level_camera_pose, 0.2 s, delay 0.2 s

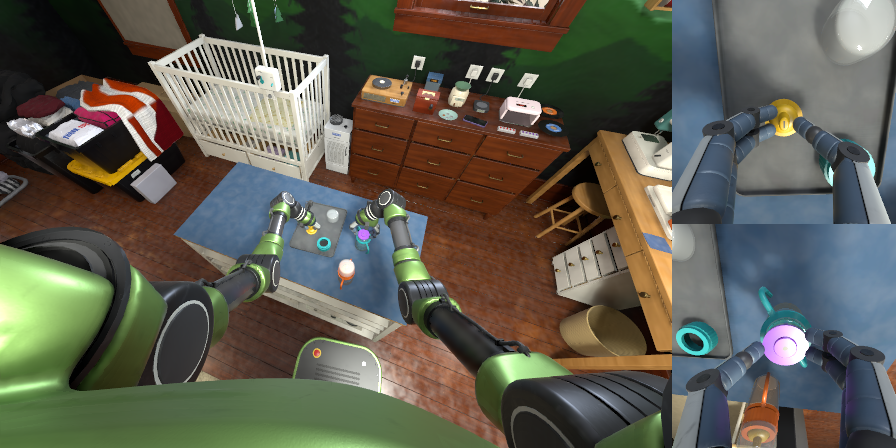R 118 831 485, -1 100 -1, 99 1 -11, 44, tips 0 -30 145, 12 31 146, -12 31 146. L -120 905 566, 9 96 25, 93 0 -36, 17, tips 0 18 145, 12 -16 147, -12 -16 147. Base. Camera 944, 0 84 54, 100 0 0
R530708371499600499599501489044t500500500i500500500m500500500 L470726392509596525593500464017t500500500i500500500m500500500 B500500500

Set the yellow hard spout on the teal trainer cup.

R530708371499600499599501489029t500507499i500494499m500495499 L470726392509596525593500464004t500494501i500508500m500508500
